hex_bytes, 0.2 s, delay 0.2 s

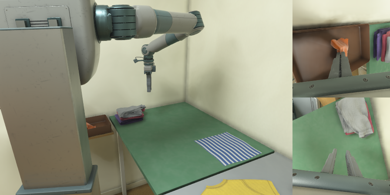R 8 382 1264, 0 100 0, 12 0 99, 30. L -474 591 1239, 51 83 22, 76 -56 33, 3. Base. Camera 1414, -1 33 94, 100 3 0

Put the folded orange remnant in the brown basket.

800800800800800800C4880878280080B7FA7FCFFF800800800
